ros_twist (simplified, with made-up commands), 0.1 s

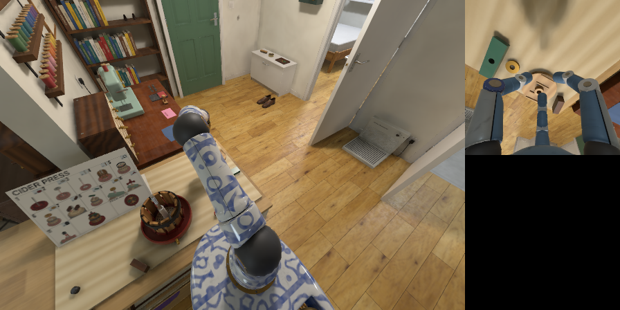R 612 -126 129, 0 0 -100, 99 13 0, 40, tips 0 -28 146, 24 14 147, -24 13 146. Base. Camera 5 108 856, 55 -36 -76, -55 -83 0

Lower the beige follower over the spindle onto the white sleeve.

twist: {linear: {x: 0.103, y: -0.158, z: -0.097}, angular: {x: 0.04, y: -0.01, z: -1.17}}
gripper: {position: 0.040}
thumb: {thumb_x: 0.000, thumb_y: 0.000, thumb_z: 0.000}
index: {index_x: 0.000, index_y: 0.000, index_z: 0.000}
middle: {middle_x: 0.000, middle_y: 0.000, middle_z: 0.000}
cmd_vel: {linear: {x: 0.000, y: 0.000}, angular: {z: 0.00}}
